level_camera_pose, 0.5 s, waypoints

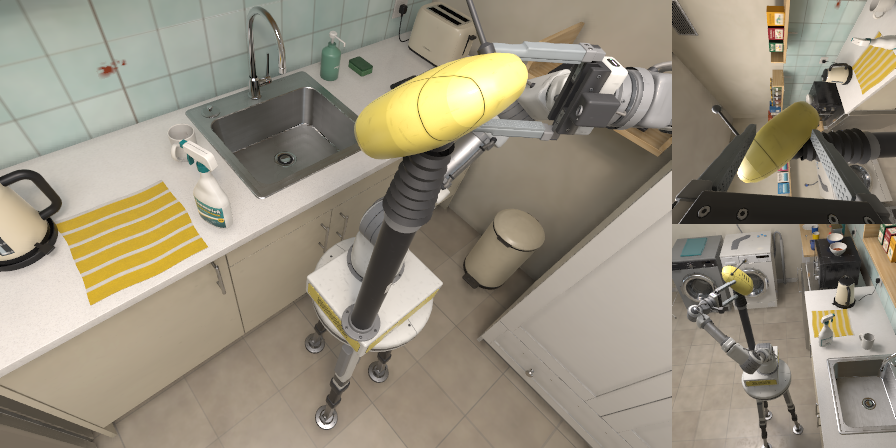R 201 242 390, -100 6 4, 6 99 -10, 80. Camera 906, 8 80 60, 99 -10 0
R550560347400506504506599490080

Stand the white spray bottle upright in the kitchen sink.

R514576377410529532540582540080
